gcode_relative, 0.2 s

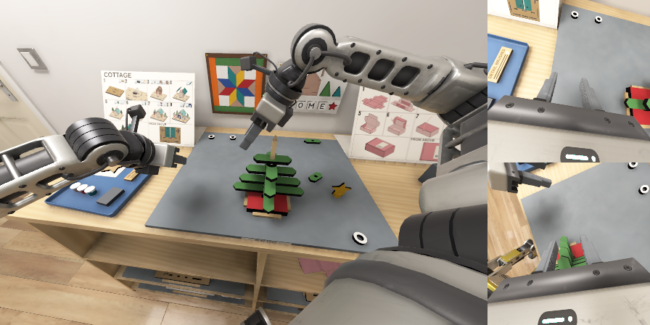R 403 -230 197, 35 34 -87, 70 -72 0, 43. L 524 -61 119, 53 -47 -70, -67 -75 0, 44. Base. Head -31 39. Camera 113 -44 403, 66 -40 -63, -52 -86 0

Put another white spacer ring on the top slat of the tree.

T1 G91 G1 X40.7 Y-11.4 Z-17.4 A0.4 B-0.1 C-5.2 S43.2
